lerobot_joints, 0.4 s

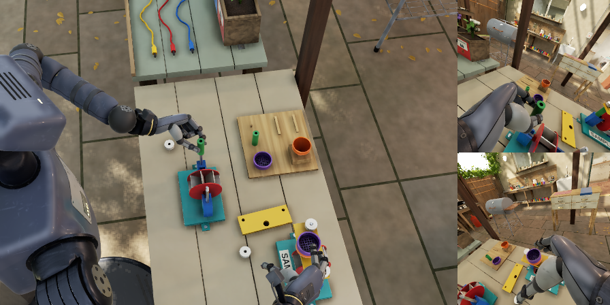R joints 17 80 -28 116 -84 27 -140, 500 -262 303, 7 76 -64, 100 -9 0, 96, tips 15 -12 123, 21 106 124, 4 106 125, -13 107 122, -28 104 102. L joints 5 60 -45 131 -13 -44 133, 451 160 189, 41 -70 -59, -87 -50 0, 4, tips 18 -34 124, 18 -61 125, 6 -45 63, -10 -43 56, -22 -42 51. Torso joints 791. Base. Camera 189 -553 1403, 23 46 -86, 91 -41 2
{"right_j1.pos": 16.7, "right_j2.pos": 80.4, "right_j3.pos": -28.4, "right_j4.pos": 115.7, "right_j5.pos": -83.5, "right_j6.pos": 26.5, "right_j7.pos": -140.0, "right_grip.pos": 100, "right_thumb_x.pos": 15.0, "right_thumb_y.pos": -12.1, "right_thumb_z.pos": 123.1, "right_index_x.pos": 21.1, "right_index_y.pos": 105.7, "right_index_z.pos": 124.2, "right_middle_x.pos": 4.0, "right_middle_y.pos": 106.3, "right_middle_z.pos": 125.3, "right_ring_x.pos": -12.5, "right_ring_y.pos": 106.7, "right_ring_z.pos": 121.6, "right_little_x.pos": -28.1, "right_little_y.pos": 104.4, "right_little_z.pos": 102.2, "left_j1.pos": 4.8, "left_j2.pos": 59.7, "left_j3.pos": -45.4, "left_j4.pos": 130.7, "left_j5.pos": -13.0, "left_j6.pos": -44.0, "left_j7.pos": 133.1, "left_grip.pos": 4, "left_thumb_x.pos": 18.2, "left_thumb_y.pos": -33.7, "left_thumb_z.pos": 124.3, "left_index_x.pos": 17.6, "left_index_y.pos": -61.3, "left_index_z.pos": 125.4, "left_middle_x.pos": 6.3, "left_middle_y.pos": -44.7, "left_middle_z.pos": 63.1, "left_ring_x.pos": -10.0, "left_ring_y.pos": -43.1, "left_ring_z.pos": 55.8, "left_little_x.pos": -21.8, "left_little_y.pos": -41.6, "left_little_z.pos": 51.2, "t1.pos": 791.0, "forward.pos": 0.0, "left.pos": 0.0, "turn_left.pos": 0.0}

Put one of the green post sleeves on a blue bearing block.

{"right_j1.pos": 16.7, "right_j2.pos": 80.5, "right_j3.pos": -28.3, "right_j4.pos": 115.8, "right_j5.pos": -83.4, "right_j6.pos": 26.5, "right_j7.pos": -140.0, "right_grip.pos": 100, "right_thumb_x.pos": 14.9, "right_thumb_y.pos": -12.0, "right_thumb_z.pos": 123.1, "right_index_x.pos": 21.1, "right_index_y.pos": 105.6, "right_index_z.pos": 124.3, "right_middle_x.pos": 3.9, "right_middle_y.pos": 106.3, "right_middle_z.pos": 125.3, "right_ring_x.pos": -12.6, "right_ring_y.pos": 106.7, "right_ring_z.pos": 121.6, "right_little_x.pos": -28.2, "right_little_y.pos": 104.3, "right_little_z.pos": 102.2, "left_j1.pos": 0.8, "left_j2.pos": 55.0, "left_j3.pos": -46.2, "left_j4.pos": 122.4, "left_j5.pos": -21.9, "left_j6.pos": -38.1, "left_j7.pos": 136.7, "left_grip.pos": 0, "left_thumb_x.pos": 20.0, "left_thumb_y.pos": -54.2, "left_thumb_z.pos": 117.0, "left_index_x.pos": 19.3, "left_index_y.pos": -41.5, "left_index_z.pos": 117.5, "left_middle_x.pos": 6.3, "left_middle_y.pos": -44.8, "left_middle_z.pos": 63.0, "left_ring_x.pos": -10.3, "left_ring_y.pos": -42.6, "left_ring_z.pos": 56.0, "left_little_x.pos": -21.1, "left_little_y.pos": -40.7, "left_little_z.pos": 52.1, "t1.pos": 790.4, "forward.pos": 0.2, "left.pos": 0.0, "turn_left.pos": 0.0}
